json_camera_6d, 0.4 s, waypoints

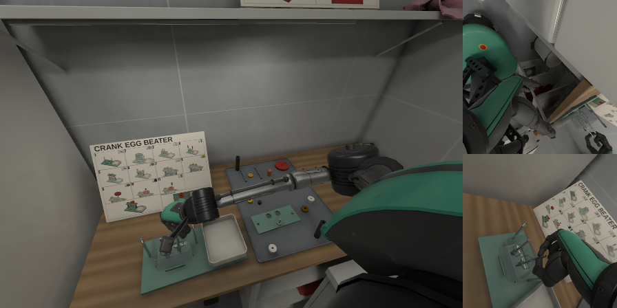R -164 234 558, -6 78 62, -85 -36 38, 0, tips 19 36 106, 20 52 108, 7 45 62, -10 43 55, -22 42 51. L -346 532 403, 55 -63 55, -6 -68 -73, 96, tips 15 12 123, 21 -106 124, 4 -106 125, -13 -107 122, -28 -104 102. Base. Head -34 36. Camera 1502, 0 -81 -59
{"right": {"position": [-0.164, 0.234, 0.558], "rotation": [-0.520, 0.509, -0.686, -0.852, -0.361, 0.378], "gripper": 0.000, "thumb": [0.019, 0.036, 0.106], "index": [0.020, 0.052, 0.108], "middle": [0.007, 0.045, 0.062], "ring": [-0.010, 0.043, 0.055], "little": [-0.022, 0.042, 0.051]}, "left": {"position": [-0.346, 0.532, 0.403], "rotation": [-0.833, -0.368, 0.412, -0.057, -0.684, -0.727], "gripper": 0.096, "thumb": [0.015, 0.012, 0.123], "index": [0.021, -0.106, 0.124], "middle": [0.004, -0.106, 0.125], "ring": [-0.013, -0.107, 0.122], "little": [-0.028, -0.104, 0.102]}, "base": [0.000, 0.000, 0.000], "head": [-0.592, 0.630]}

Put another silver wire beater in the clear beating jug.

{"right": {"position": [-0.164, 0.240, 0.565], "rotation": [-0.521, 0.508, -0.686, -0.852, -0.361, 0.379], "gripper": 0.000, "thumb": [0.019, 0.040, 0.104], "index": [0.021, 0.048, 0.105], "middle": [0.007, 0.045, 0.062], "ring": [-0.010, 0.043, 0.055], "little": [-0.021, 0.042, 0.051]}, "left": {"position": [-0.346, 0.532, 0.403], "rotation": [-0.833, -0.368, 0.412, -0.057, -0.684, -0.727], "gripper": 0.096, "thumb": [0.015, 0.012, 0.123], "index": [0.021, -0.106, 0.124], "middle": [0.004, -0.106, 0.125], "ring": [-0.013, -0.107, 0.122], "little": [-0.028, -0.104, 0.102]}, "base": [0.000, 0.000, 0.000], "head": [-0.592, 0.629]}
